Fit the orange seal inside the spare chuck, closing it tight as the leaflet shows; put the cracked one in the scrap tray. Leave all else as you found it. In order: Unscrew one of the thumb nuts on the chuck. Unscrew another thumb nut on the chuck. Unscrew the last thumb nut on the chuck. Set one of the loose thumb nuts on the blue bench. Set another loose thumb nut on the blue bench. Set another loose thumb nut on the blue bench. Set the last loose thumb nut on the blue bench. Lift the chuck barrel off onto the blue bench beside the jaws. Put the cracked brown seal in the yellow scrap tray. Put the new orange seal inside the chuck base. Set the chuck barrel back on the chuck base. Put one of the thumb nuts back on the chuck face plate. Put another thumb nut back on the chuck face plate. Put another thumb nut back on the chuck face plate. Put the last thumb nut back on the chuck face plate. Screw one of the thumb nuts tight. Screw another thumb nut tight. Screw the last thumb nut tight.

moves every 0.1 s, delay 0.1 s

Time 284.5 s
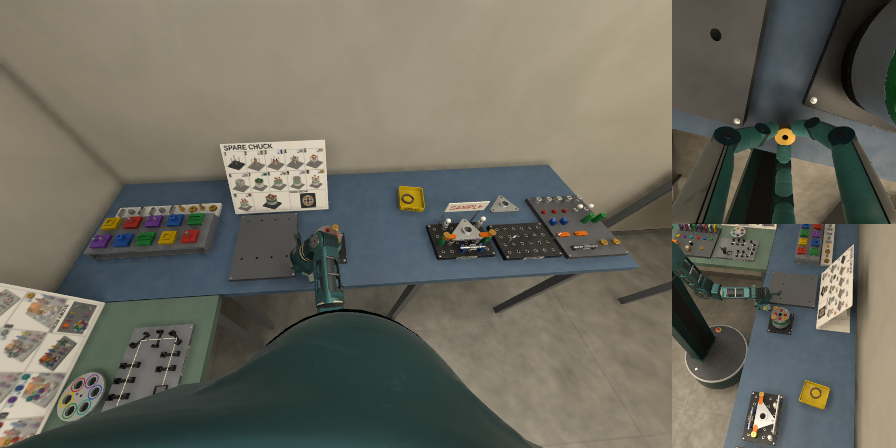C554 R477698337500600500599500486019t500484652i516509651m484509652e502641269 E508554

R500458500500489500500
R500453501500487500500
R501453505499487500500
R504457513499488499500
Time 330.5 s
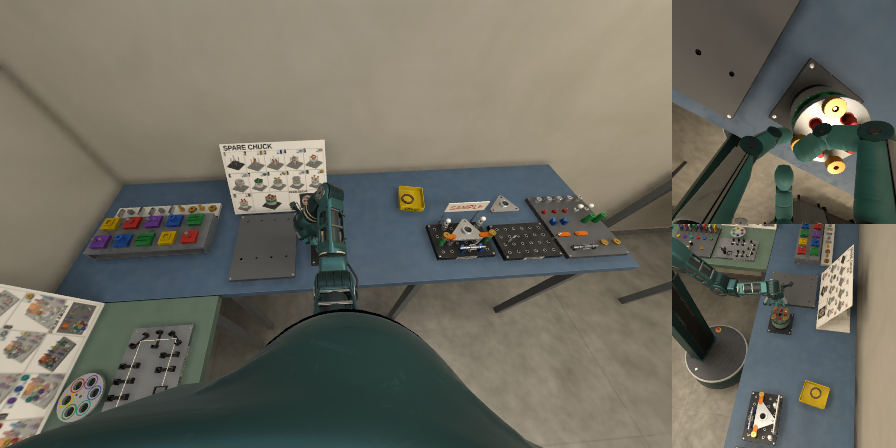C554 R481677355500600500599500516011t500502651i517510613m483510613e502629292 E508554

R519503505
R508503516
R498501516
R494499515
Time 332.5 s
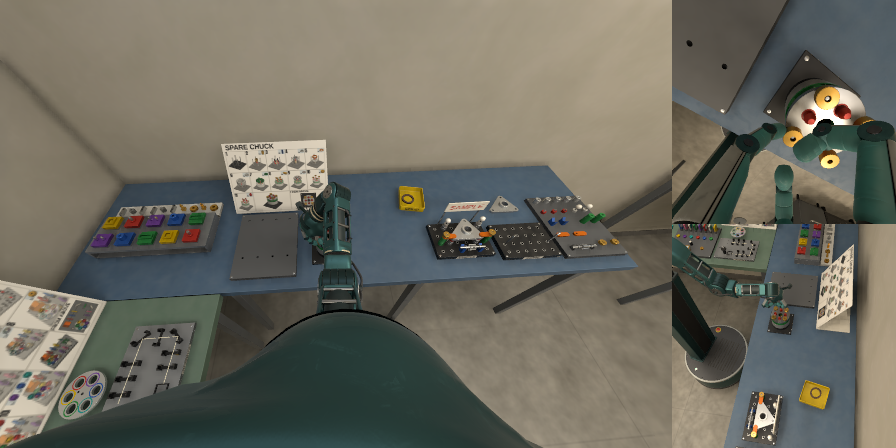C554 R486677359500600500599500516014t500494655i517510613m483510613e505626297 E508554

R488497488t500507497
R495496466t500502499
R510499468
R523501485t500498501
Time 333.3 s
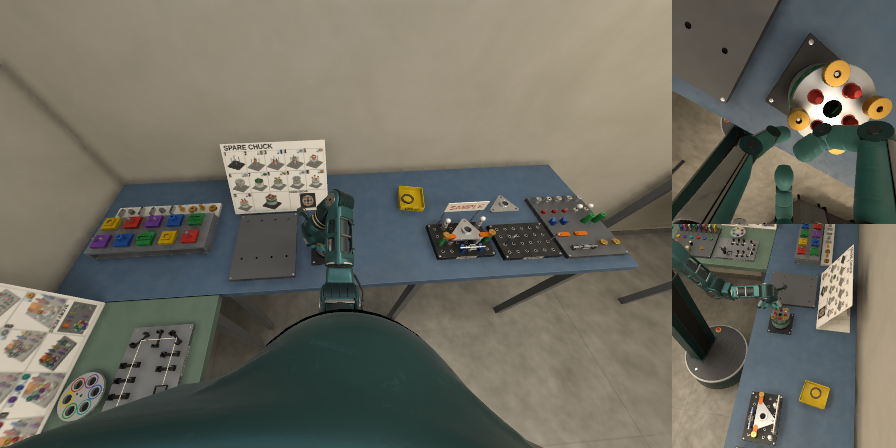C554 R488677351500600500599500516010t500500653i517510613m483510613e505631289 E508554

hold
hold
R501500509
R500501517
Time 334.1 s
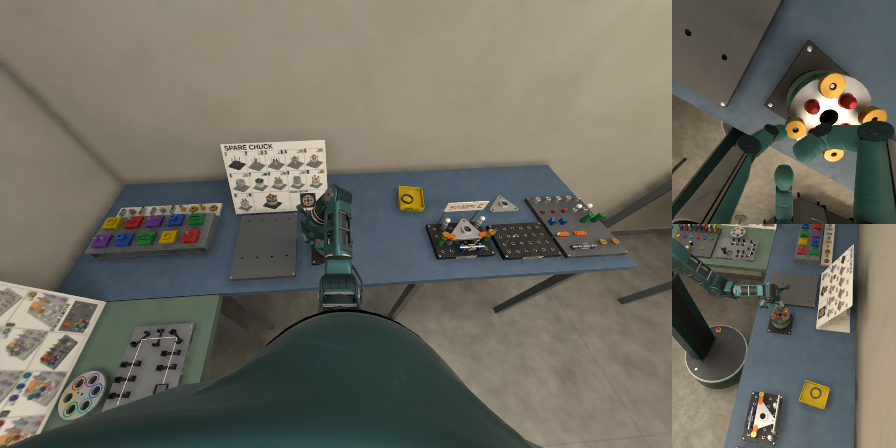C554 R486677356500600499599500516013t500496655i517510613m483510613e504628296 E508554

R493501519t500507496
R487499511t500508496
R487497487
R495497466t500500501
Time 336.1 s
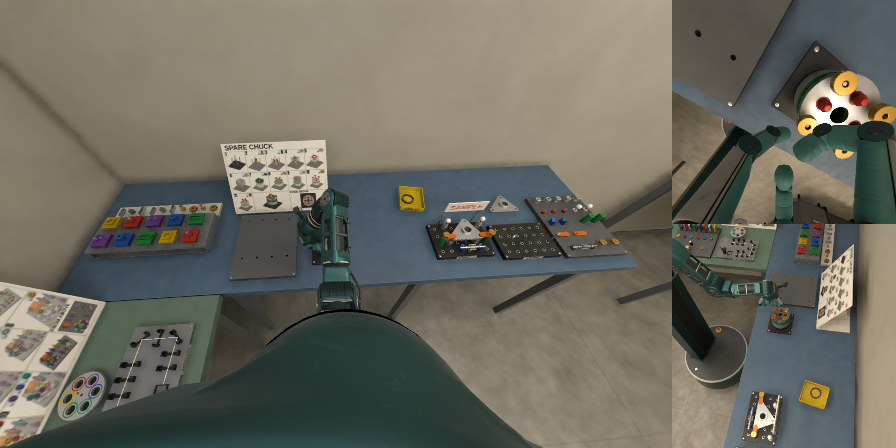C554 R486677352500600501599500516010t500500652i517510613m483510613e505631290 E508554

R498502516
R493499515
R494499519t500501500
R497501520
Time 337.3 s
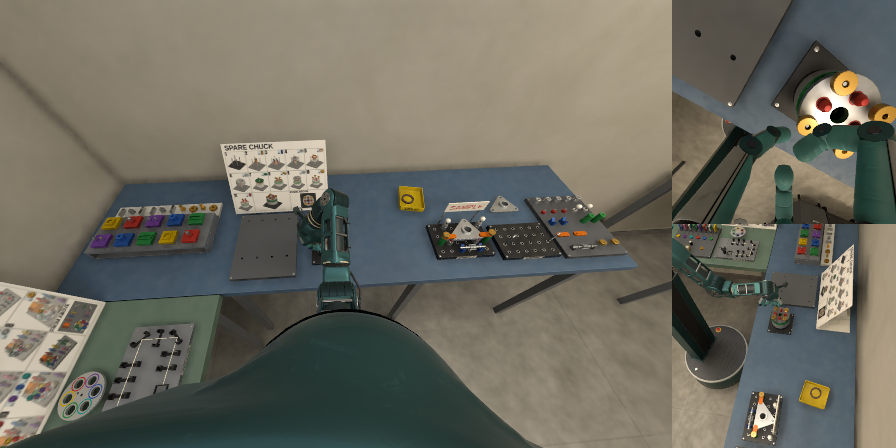C554 R486677352500600501599500516010t500500652i517510613m483510613e505631290 E508554

R498502517
R493499515
R494499519
R497501520t500504498
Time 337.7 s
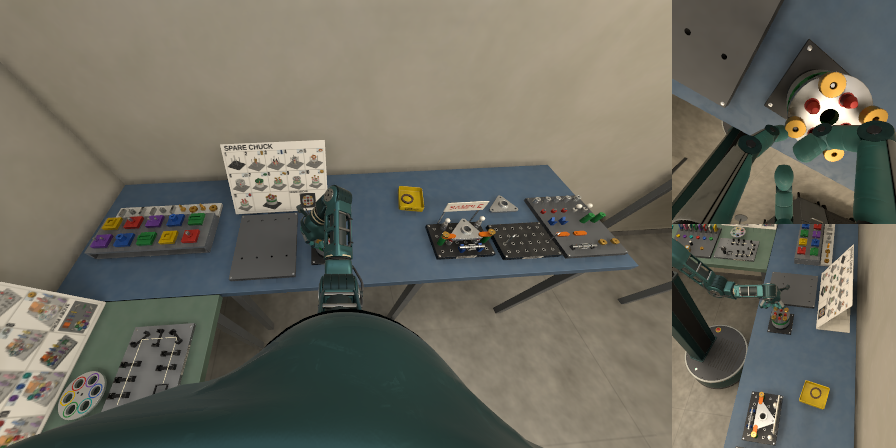C554 R486677356500600499599500516012t500496655i517510613m483510613e504628295 E508554

R493501520t500507497
R487500512t500508496
R488497488t500507496
R495496466t500502498
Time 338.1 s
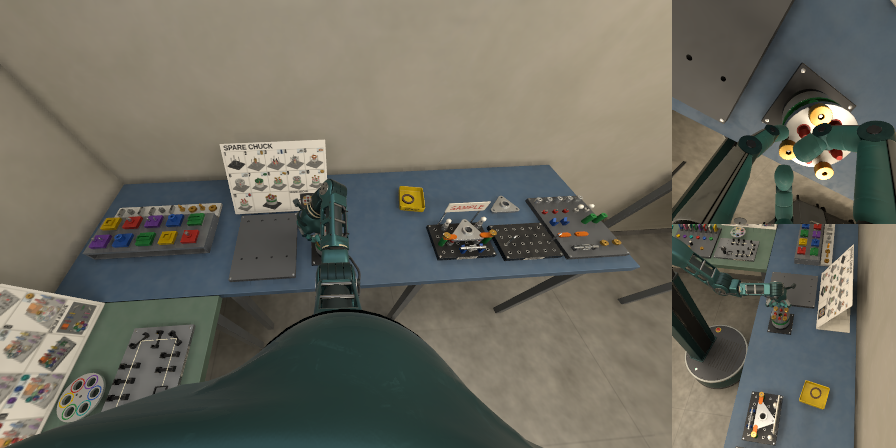C555 R482678361500600499599500516010t500500653i517510613m483510613e502624297 E508554

R510499469t500499500
R523501485t500498501
R519501497t500498501
hold
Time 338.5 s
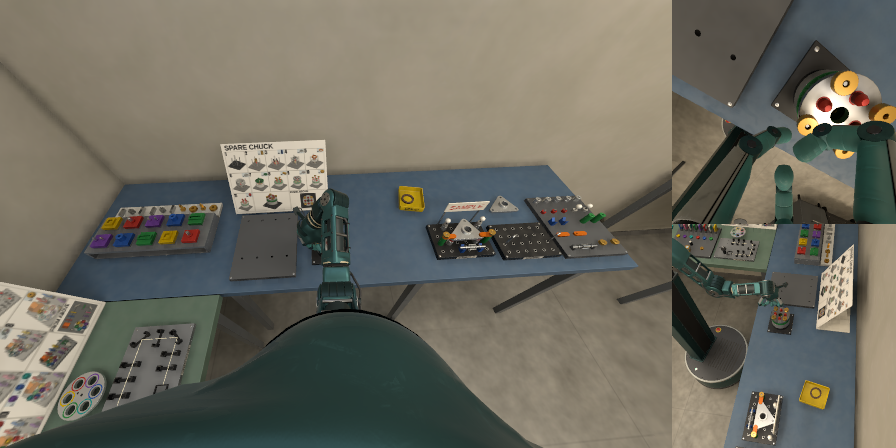C554 R486677352500600501599500516011t500501652i517510613m483510613e505631290 E508554

R501501501
hold
hold
hold
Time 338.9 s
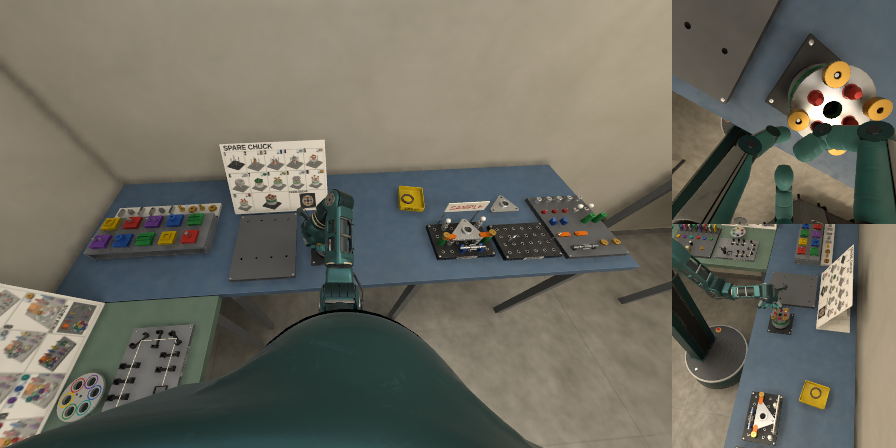C554 R487677351500600500599500516010t500500652i517510613m483510613e505631289 E508554

R501501509
R501502517
R497501516
R494500515
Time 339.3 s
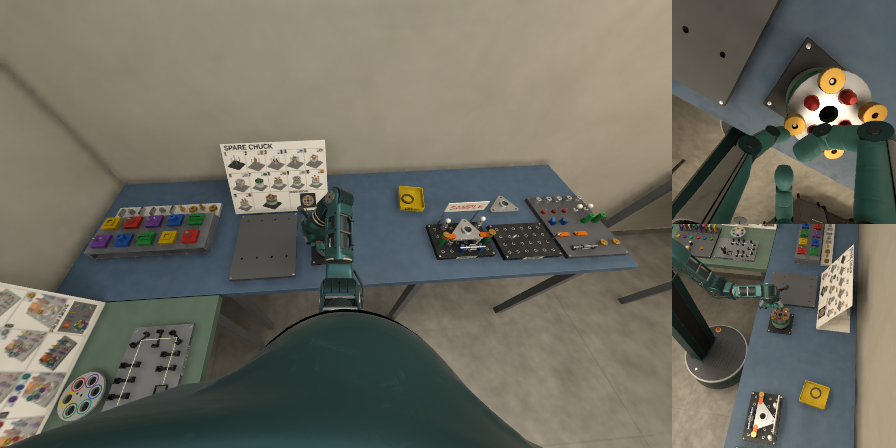C554 R488678354500600498599500516010t500500652i517510613m483510613e505629292 E508554

R496500518
R498501519
R492500519t500506498
R486499512
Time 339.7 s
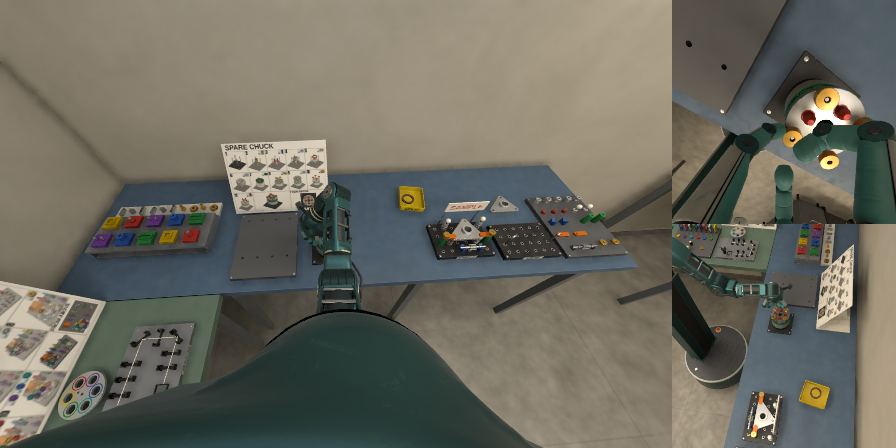C554 R486677359500600500599500516014t500494655i517510613m483510613e505626297 E508554

R488498488t500506497
R495497467t500501499
R510499469
R523500486
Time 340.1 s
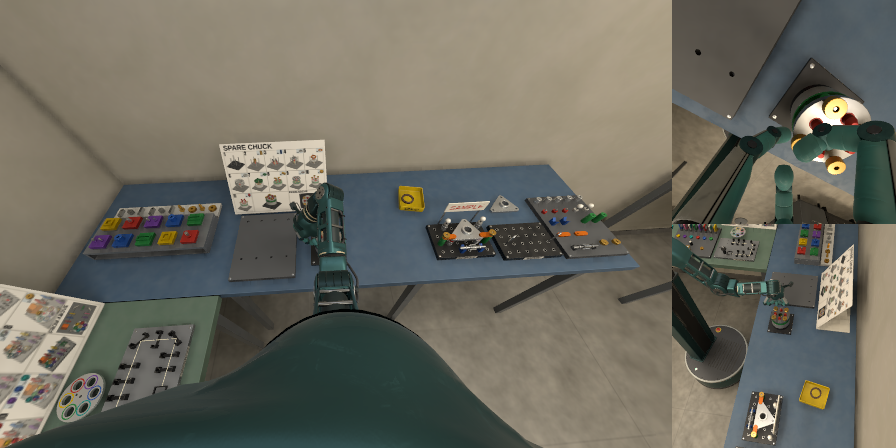C554 R481677355500600500599500516011t500501652i517510613m483510613e502629292 E508554

R520502505
R508503516
R498502516
R494500515
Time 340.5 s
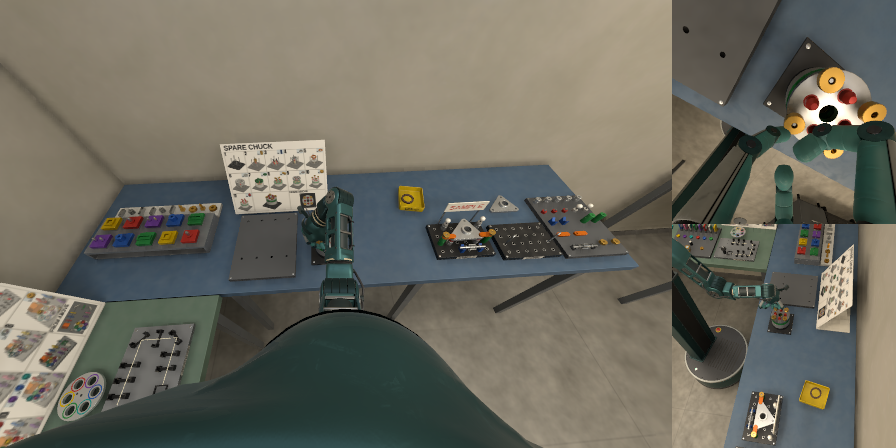C554 R487678354500600499599500516010t500500652i517510613m483510613e505629292 E508554

R494500519
R497501521
R493501521
R487500513t500506497
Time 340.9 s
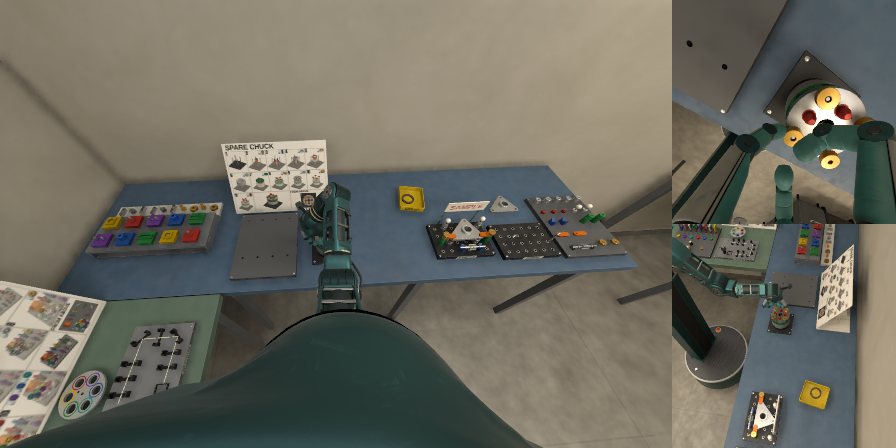C554 R486677359500600500599500516013t500495655i517510613m483510613e505626297 E508554

R488497488t500507497
R494496466t500502500
R510499469t500500501
R523501486t500498501
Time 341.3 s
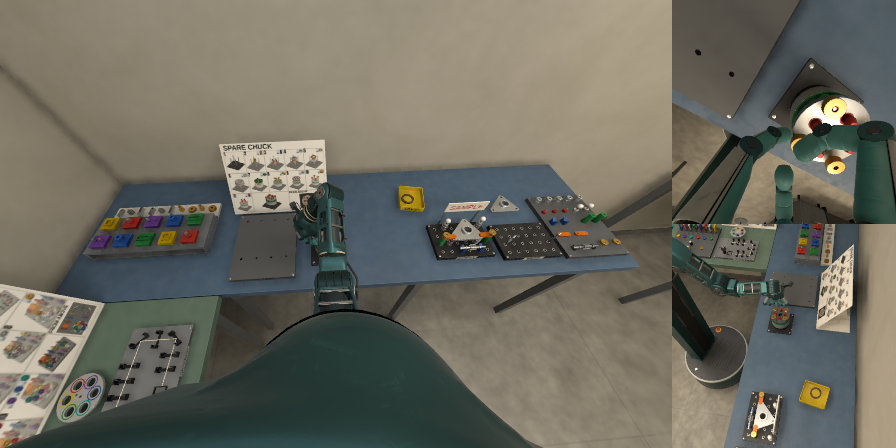C554 R481677355500600500599500516011t500502652i517510613m483510613e502629292 E508554

R519502505
R508503516
R499502516
R494500515
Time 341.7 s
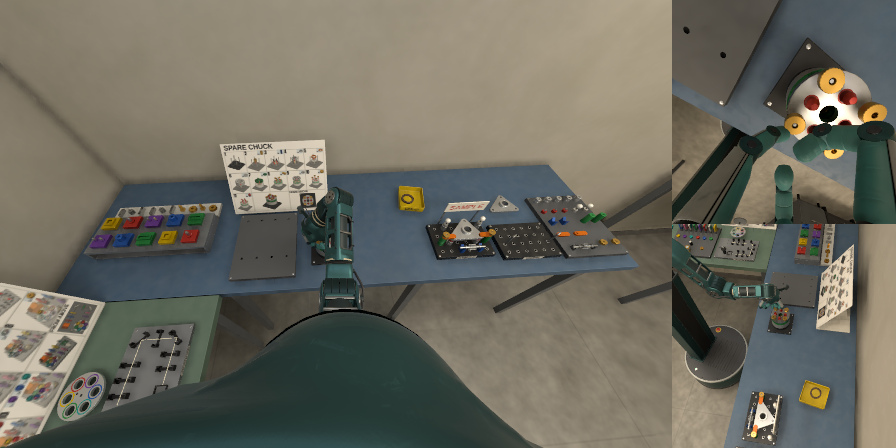C554 R487678354500600499599500516010t500499653i517510613m483510613e505629292 E508554

R494500519t500502499
R497501520
R493501520t500507496
R487499512t500508496
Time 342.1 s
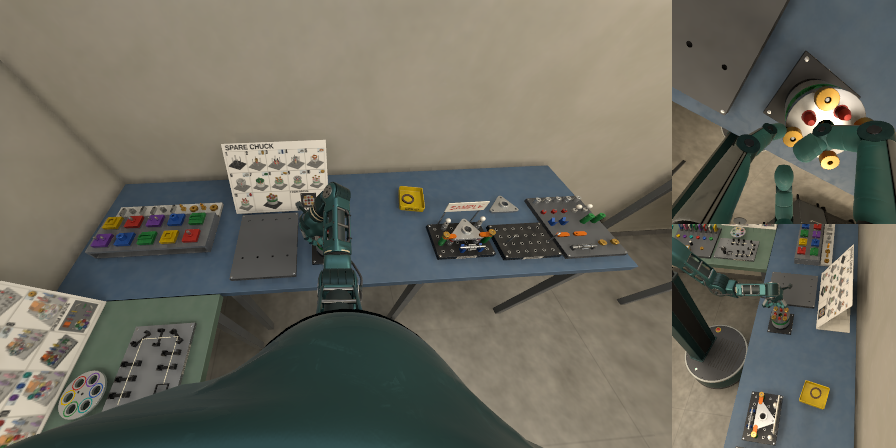C554 R486677359500600500599500516013t500495655i517510613m483510613e505626297 E508554

R488497488t500508496
R495497466t500502499
R510499469t500499501
R523500487t500497501
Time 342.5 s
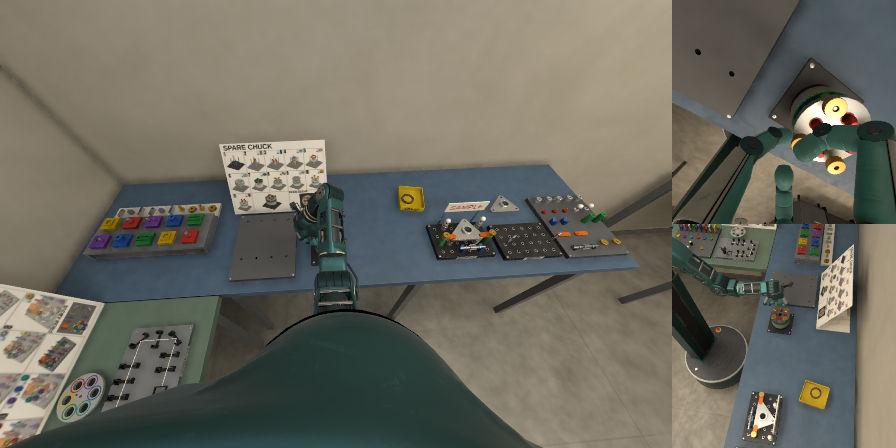C554 R481677355500600500599500516012t500503651i517510613m483510613e502629292 E508554

R519502506t500498501
R507504516
R498502516
R494499515
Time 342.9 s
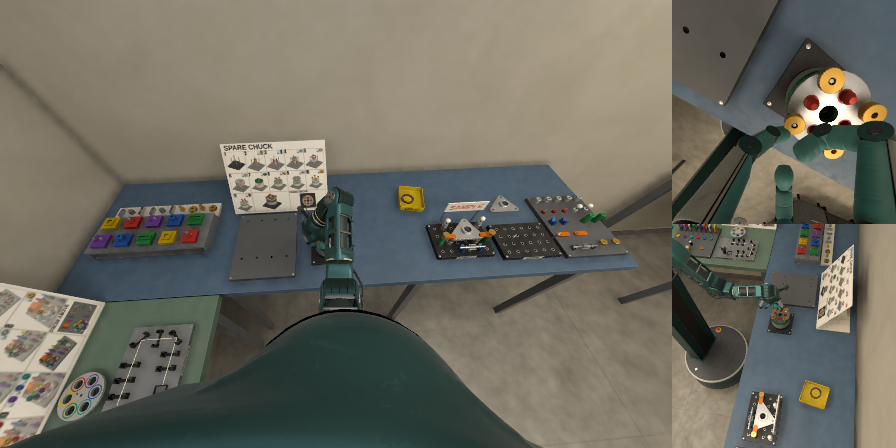C554 R487678354500600499599500516010t500500653i517510613m483510613e505629292 E508554

R495499519
R497501520
R492501520t500507497
R486500512t500508496
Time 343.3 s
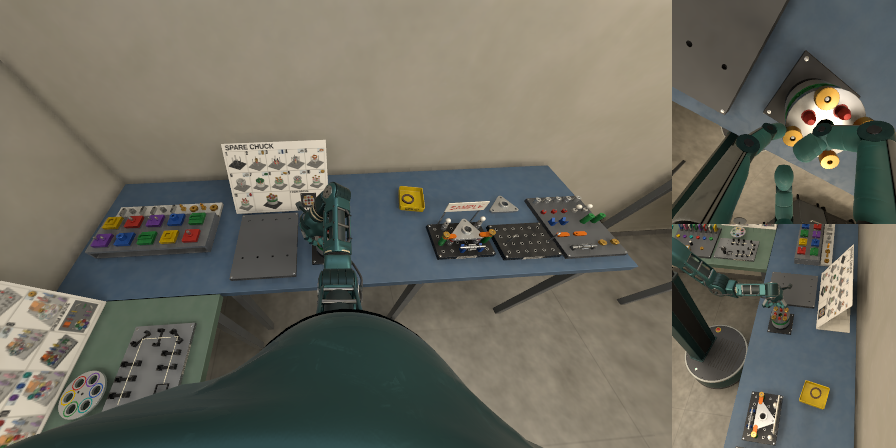C554 R486677359500600500599500516014t500494655i517510613m483510613e505626297 E508554

R488497488t500507496
R495497466t500502499
R510499469t500499501
R523500485t500498501
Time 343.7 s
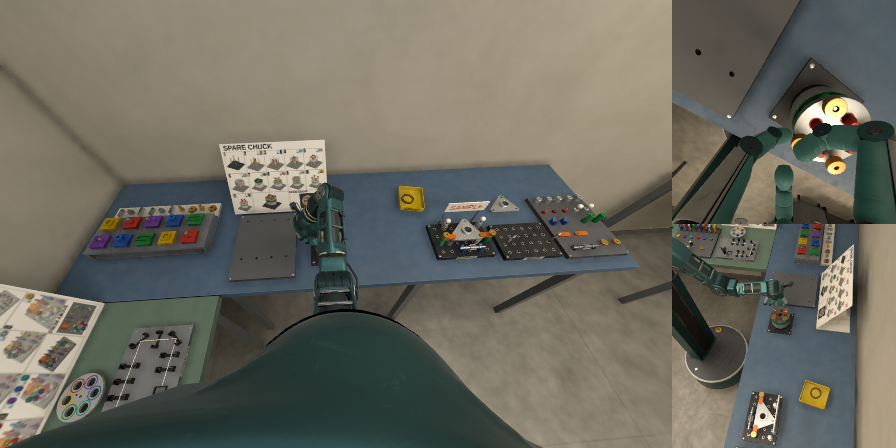C554 R481677355500600500599500516011t500502651i517510613m483510613e502629292 E508554

R520501497
hold
hold
hold
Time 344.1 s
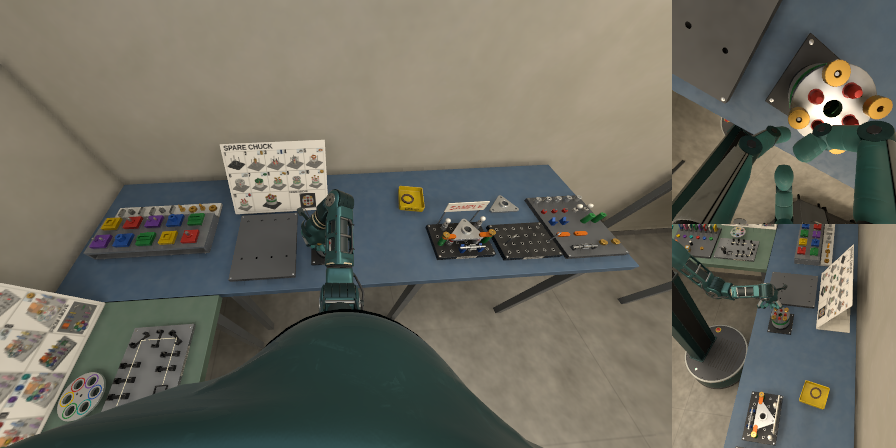C554 R487677351500600500599500516010t500500652i517510613m483510613e505631289 E508554

hold
hold
R501501509
R500502517
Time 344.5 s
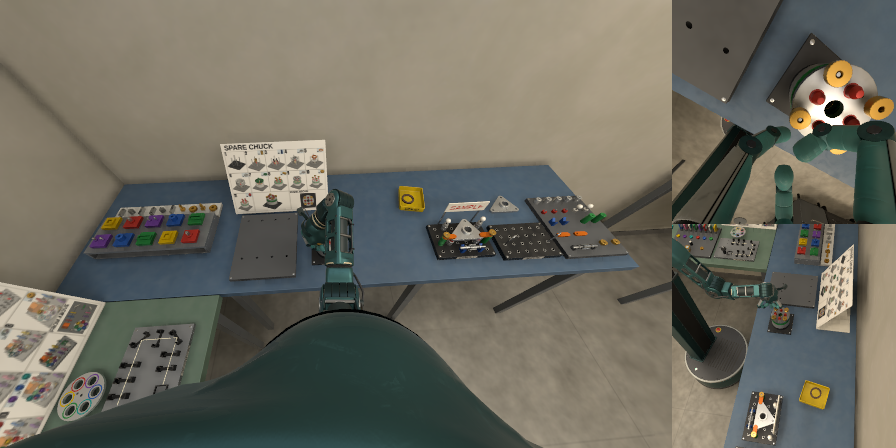C554 R488677351500600500599500516010t500500652i517510613m483510613e505631289 E508554

R497502516
R494500515
R495500519
R497501521
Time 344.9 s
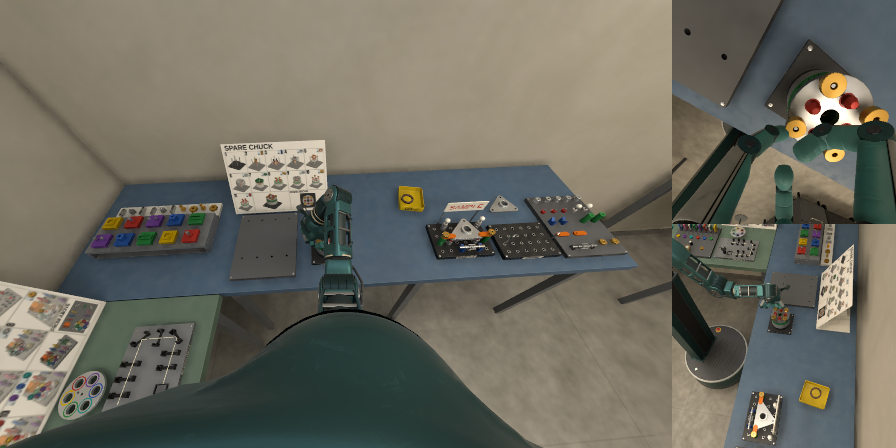C554 R486678356500600499599500516012t500497654i517510613m483510613e504628296 E508554

R493501520
R487499512t500507497
R488497488t500507497
R495497466t500502499
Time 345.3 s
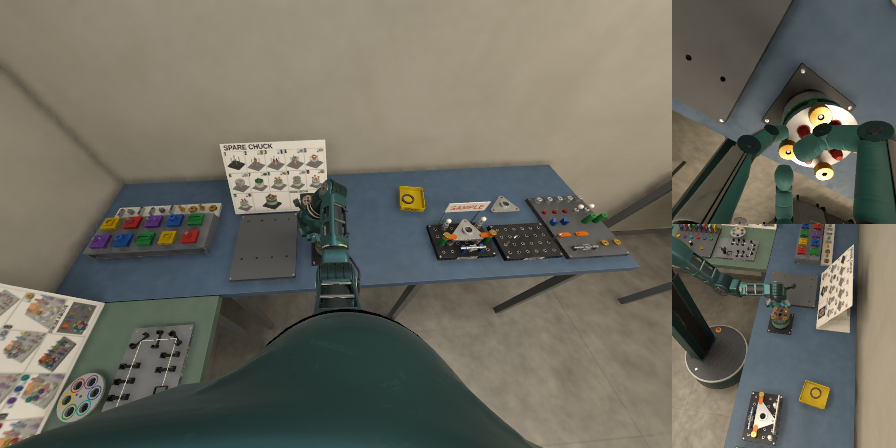C555 R482678361500600499599500516010t500499653i517510613m483510613e502624298 E508554

R510499468t500499500
R523500486
R519502506
R508503516
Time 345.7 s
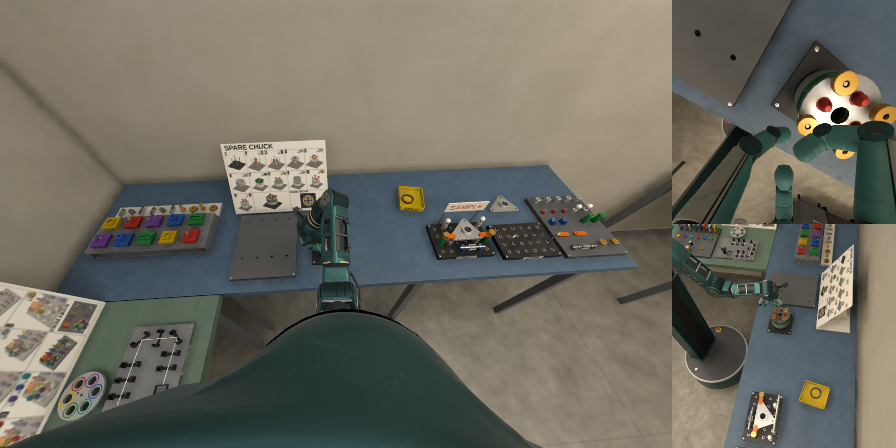C554 R486677352500600501599500516010t500500652i517510613m483510613e505631290 E508554

R499502516
R494500515
R494500519t500501500
R497501521
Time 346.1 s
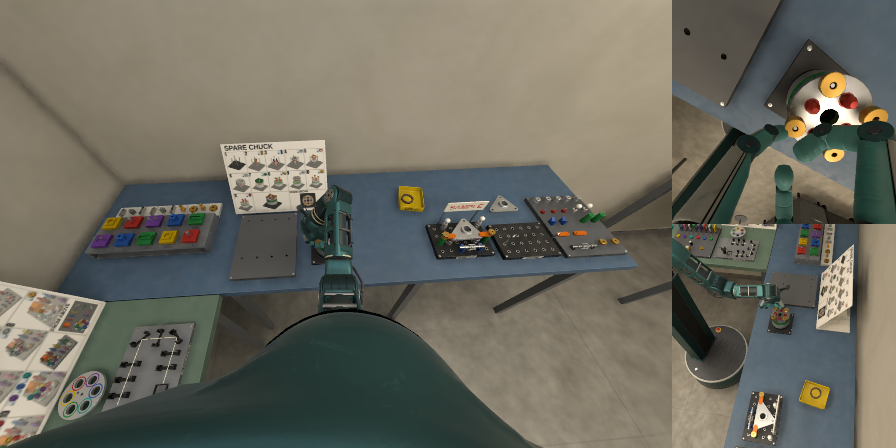C554 R486678356500600499599500516012t500496654i517510613m483510613e504628295 E508554

R492500521501500500500t500506498
R486499513t500508497
R488497489t500507497
R495497466t500502499
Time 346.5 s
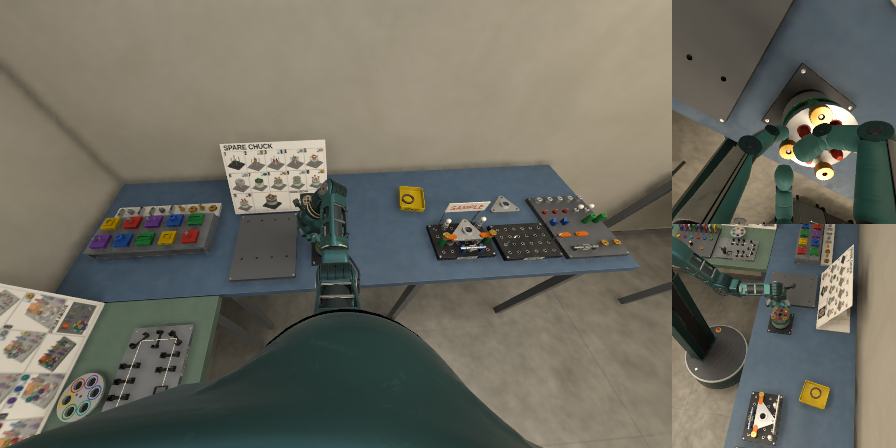C555 R482678361500600499599500516010t500500653i517510613m483510613e502624297 E508554

R510499468t500499500
R523500486
R520502506t500498500
R508504516t500499500
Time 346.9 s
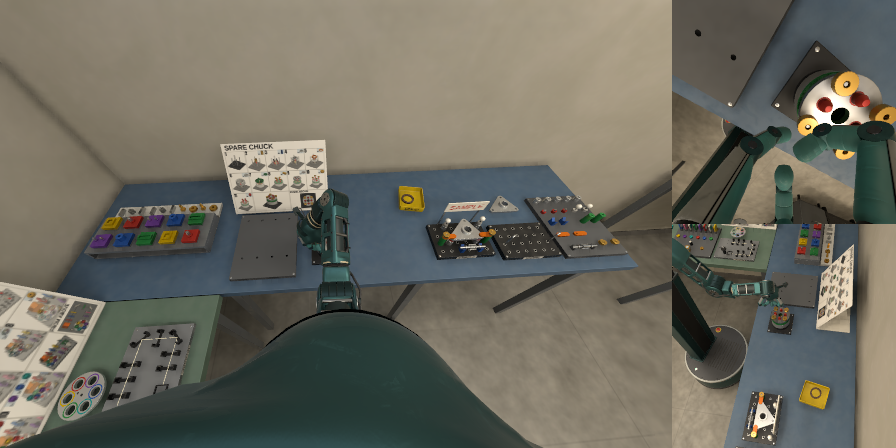C554 R486677352500600501599500516010t500501652i517510613m483510613e505631290 E508554

R498502516
R494499515
R495498518t500503499
R497500521
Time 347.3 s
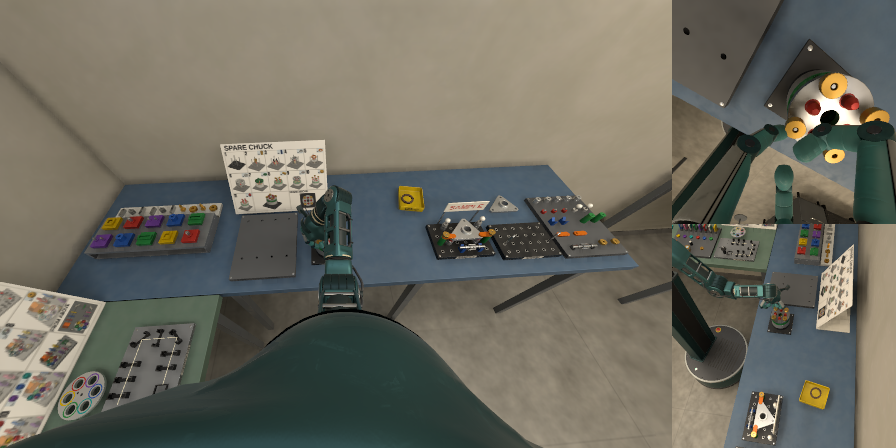C554 R486678356500600498599500516012t500496654i517510613m483510613e504628295 E508554

R492500522t500507497
R486500514t500509496
R487497489
R495496466t500502499
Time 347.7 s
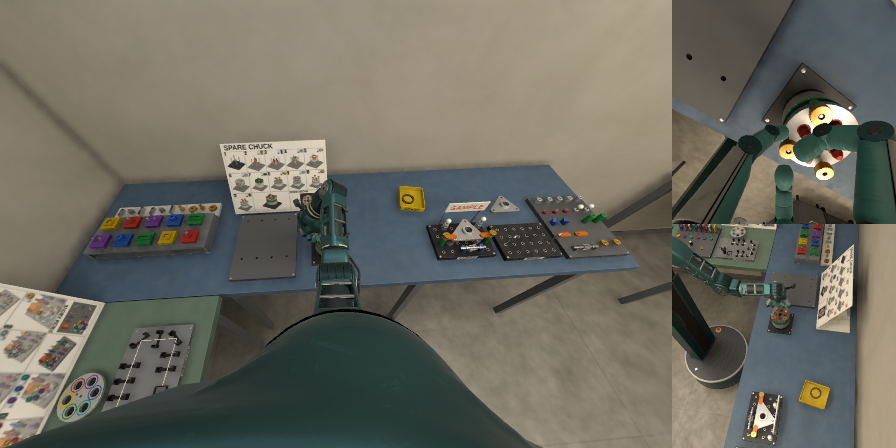C555 R482678361500600499599500516010t500500653i517510613m483510613e503624298 E508554

R511498468t500499500
R523501486t500498501
R519503505
R508504516
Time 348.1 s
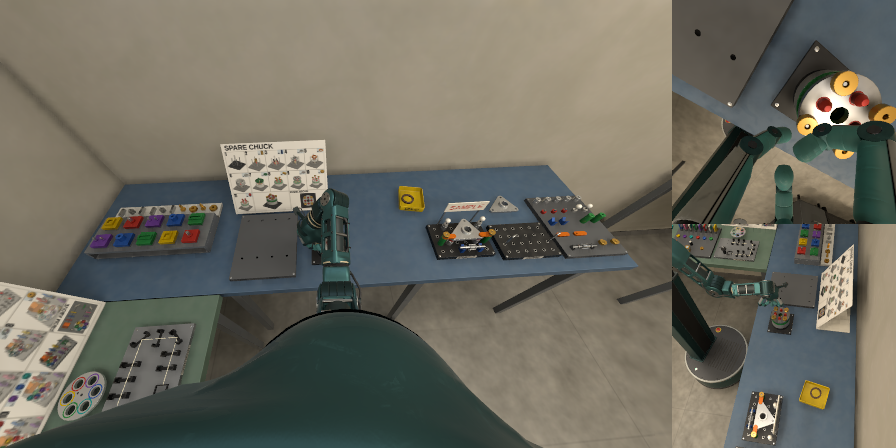C554 R486677352500600501599500516010t500501652i517510613m483510613e505631291 E508554

R498502517
R494499515
R494499519
R494500524t500499500
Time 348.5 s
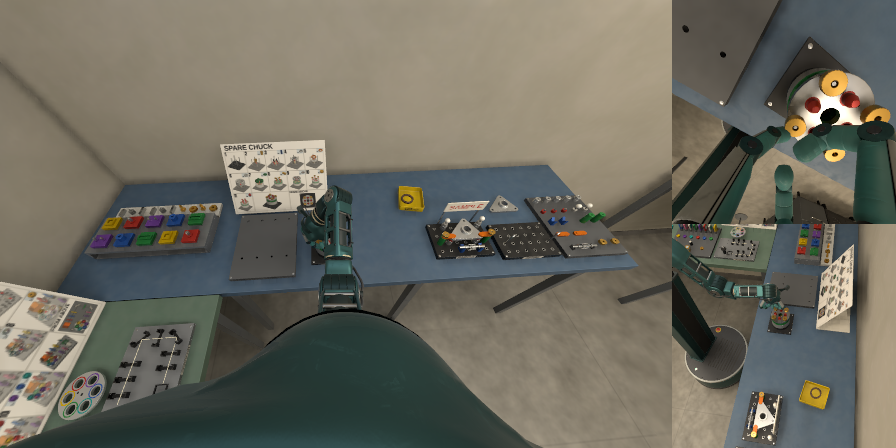C554 R487678356500600498599500516010t500501652i517510613m483510613e504628295 E508554

R487499529t500498500
R481498530
R486501497t500505498
R495498469
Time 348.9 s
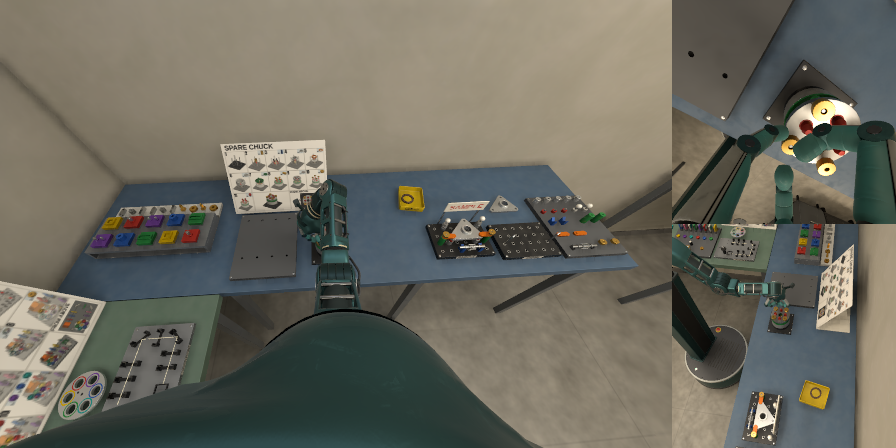C554 R482678361500600499599500516011t500498653i517510613m483510613e503624299 E508554

R512496466t500501500
R524497480
R519501495
R507503503
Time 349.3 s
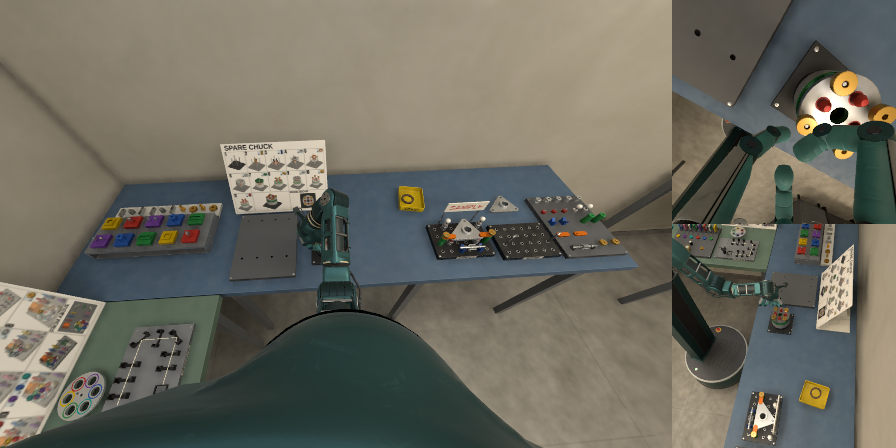C554 R486677352500600501599500516010t500500653i517510613m483510613e504631291 E508554

hold
hold
hold
hold
